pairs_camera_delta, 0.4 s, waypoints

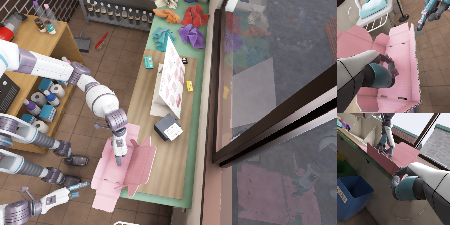R -476 417 1001, 33 25 91, 89 -41 -20, 0, tips 44 96 117, 40 136 150, 8 50 80. L -273 207 1085, -15 28 95, -24 -94 24, 0, tips 44 -96 117, 41 -141 148, 7 -50 80. Base. Camera 1949, 11 -43 -90

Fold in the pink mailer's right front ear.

R: position x=+37 y=+5 z=-9 rotation rx=-1.2 ry=-2.8 rz=-0.1 thumb thumb_x=+0 thumb_y=+0 thumb_z=+0 index index_x=+1 index_y=+0 index_z=+0 middle middle_x=+0 middle_y=+0 middle_z=+0 | L: position x=-1 y=+0 z=+6 rotation rx=+2.1 ry=-0.2 rz=+0.6 thumb thumb_x=+0 thumb_y=+1 thumb_z=+1 index index_x=-1 index_y=+13 index_z=+5 middle middle_x=+0 middle_y=+0 middle_z=+0 | base forward=+0 left=+0 turn_left=+0.0
